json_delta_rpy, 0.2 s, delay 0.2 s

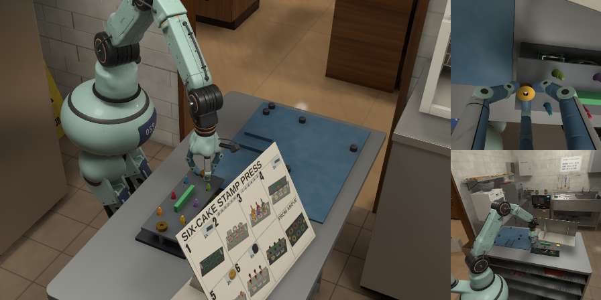R 407 -324 79, 0 -1 -100, -54 -84 1, 24, tips 0 -20 146, 17 10 146, -17 11 146. Base. Camera 859 -1611 1211, -23 76 -61, 95 30 2

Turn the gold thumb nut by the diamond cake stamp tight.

{"arm": {"position": {"x": -0.3, "y": -0.2, "z": -0.2}, "rotation": {"roll": 0.1, "pitch": 0.2, "yaw": -21.8}, "grip": 0.07}}
